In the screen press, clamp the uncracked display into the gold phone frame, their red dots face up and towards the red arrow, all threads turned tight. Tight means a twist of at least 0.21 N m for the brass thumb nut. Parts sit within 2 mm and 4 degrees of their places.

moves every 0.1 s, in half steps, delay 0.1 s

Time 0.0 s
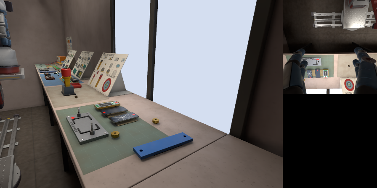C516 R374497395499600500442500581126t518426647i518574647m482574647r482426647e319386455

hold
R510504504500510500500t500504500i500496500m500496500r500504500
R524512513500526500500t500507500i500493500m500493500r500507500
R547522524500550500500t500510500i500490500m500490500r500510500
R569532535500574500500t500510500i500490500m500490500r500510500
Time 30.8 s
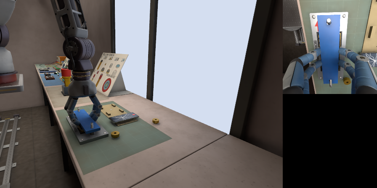C516 R449564385500600500582500557043t518470646i518530646m482530646r482470646e417413393

hold
R500500500t500510497i500485496m500485496r500515496
Rt500504499i500495499m500495499r500505499
Rt500499500i500501500m500501500r500499500
R500496500
R500482500t500499500
R503464497500498500500i500501500m500501500r500499500
R520446489500484500500t500497500i500503500m500503500r500497500
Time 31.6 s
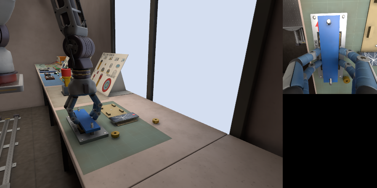C516 R449560384500600500582500558046t518469647i518531646m482531646r482469646e414411394

R541440479500466500500t500496500i500504500m500504500r500496500
R572458465500442500500r500496500
R596484452500422500500t500498500
R608504444500412500500
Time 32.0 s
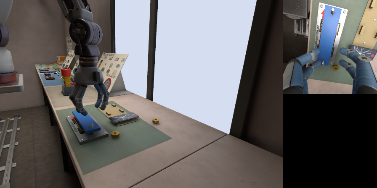C516 R462552377500600500554500584053t518465647i518535646m482535646r482465646e413410392

R602512446499414499500m500501500
R578534459499434499500
R551554475499458499500
R524552487500480497500i500501500
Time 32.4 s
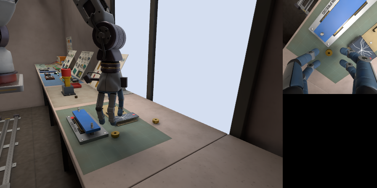C516 R478556369499600500512500599054t518465647i518535646m482535646r482465646e421419388

R508536497
R500518500
R500512500500500500500
hold
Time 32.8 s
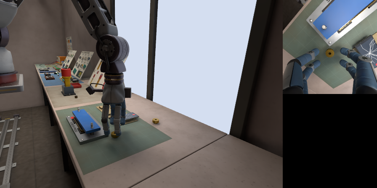C516 R480563368500600500506500600054t518465647i518535646m482535646r482465646e426426386

hold
hold
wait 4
R501510501t500503500i500497500m500497500r500503500
R501522501t500507500i500493500m500493500r500507500
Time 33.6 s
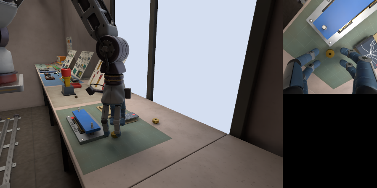C516 R480564368500600500506500600054t518465647i518535646m482535646r482465646e426426386

R500530500t500510500i500490500m500490500r500510500
R497528500t500511500i500489500m500489500r500511500
R500516500t500510500i500489500m500489500r500511500
R500506500t500504499i500495499m500494499r500506499
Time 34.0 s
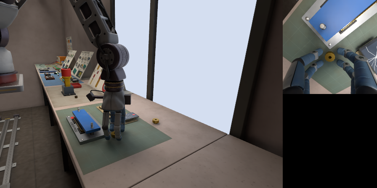C516 R480569368500600500506500600029t518478647i518523646m482523646r482477647e428430385

Rt500501500i500500501m500499500r500501500
Rt500502500i500499500m500499500r500501500
Rt500502500i500497500m500497500r500503500
Rt500507498i500488497m500489497r500511497
Rt500502500i500497500m500498500r500502500
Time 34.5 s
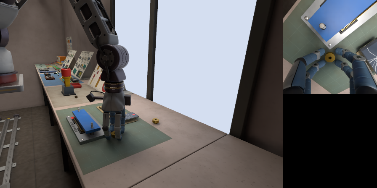C516 R480569368500600500506500600023t518481646i518520646m482519646r482481646e428430385

Rt500503501i500497501m500498501r500503501
Rt500502502i500498502m500499502r500501502
Rt500504501m500497501r500503501
Rt500506500i500495500m500495500r500505500
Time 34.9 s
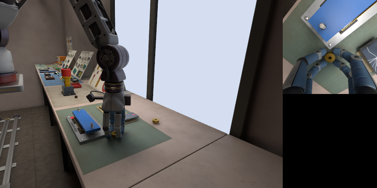C516 R480569368500600500506500600014t518485647i518515647m482515647r482485647e428430385

Rt500506500i500494500m500495500r500505500
Rt500506500i500494500m500495500r500505500
Rt500506500i500494500m500495500r500505500
Ri500497499m500494499r500506499
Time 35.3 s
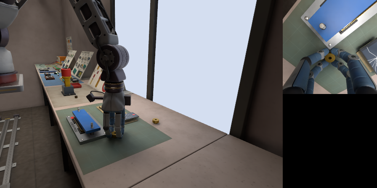C516 R480569368500600500506500600001t518492647i518509647m482510647r482490647e428430385

Rt500503498i500496498m500497498r500503498
Rt500506496i500491495m500492496r500508496
Rt500509495i500486493m500487494r500512494
R500498500t500510495i500485493m500486494r500513494
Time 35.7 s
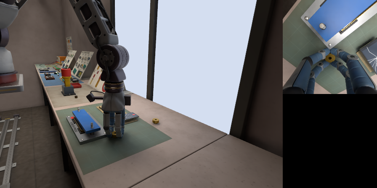C516 R480569368500600500506500600000t519494646i518507646m482508646r482492646e428430385

R500484500i500487494m500488494
R499464501500498500500i500490496m500489495
R493438501500490500500t499506497m500490495r500511495
R487420499500476500500t499504498i500493497m500493497r500508496
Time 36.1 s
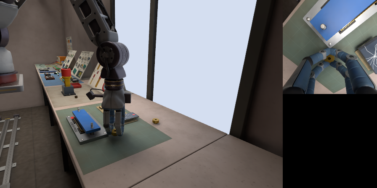C516 R480566368500600500506500600000t519497645i518504645m482506645r482493646e427428385

R466426497499446501500r500509496
R449448497499418501500t499505498i500491496m500491496r500510496
R439474496500404500500t499506497i500490495m500490495r500512495
R441492494500404500500t499507497i500489495m500489495
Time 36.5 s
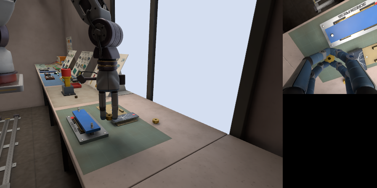C516 R472551368500600500462500593000t519497645i518504645m482506646r482493646e416414387

R448500496500416500500
R459504499499432501500
R475510497499456501500
R487518499500478500500r500512495
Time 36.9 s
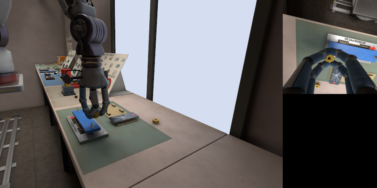C516 R462551367500600500419500559000t519497646i518504646m482506646r482493646e413412386

R496516499500492500500
R499510501
R501504501
hold
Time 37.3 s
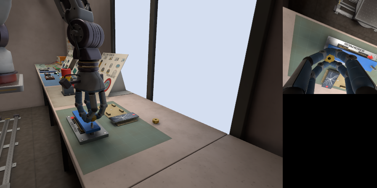C516 R461554367500600500416500554000t519497646i518504646m482506646r482493646e414413386

hold
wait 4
R497504500
R497510500501500501500
R497512500
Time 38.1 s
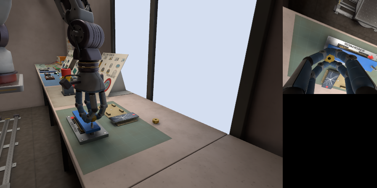C516 R461555367500600500416500554000t519497646i518504646m482506646r482493646e414413386

R500512500
R497514500
R500516500
R500514500
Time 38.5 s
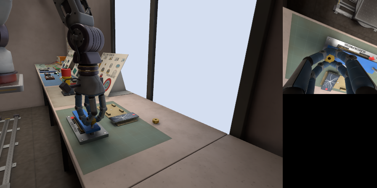C516 R460558367500600500416500554000t519497646i518504646m482506646r482493646e416415385

R500510500499502501500t499506498i500491496m500490496r500510496
R500504500499516501500
R500500500500536500500t499506497i500490495r500511495
R499500499500572500500t499505497i500491496m500491496r500509496
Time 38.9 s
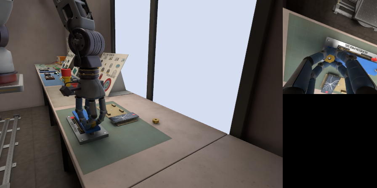C516 R461559367499600500420499560000t519497646i518504646m482507646r482494646e417416384

R499500499500604500500r500509496
R499502499500620500500t499506497i500491496m500490496r500510496
R499500499499624501500t499507497i500489495m500488495r500511495
R499500499499624501500t499508496i500488494m500487494r500512494
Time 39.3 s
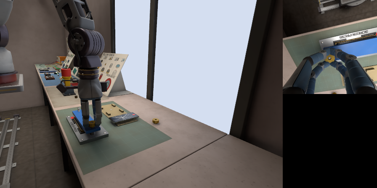C516 R461559367500600500480500598000t519497646i518504646m482507646r482494646e417416384

R497502500500624500500
R497502500500624500500
R497500500499624501500
R497500500499624501500
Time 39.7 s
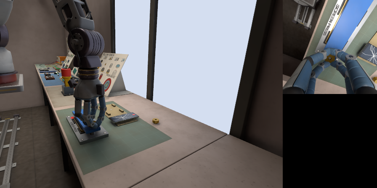C516 R461560367500600500563500578000t519497646i518504646m482507646r482495645e417416384

R497500500500624500500
R497502500500626500500
R497502500500626500500
R497500500500624500500
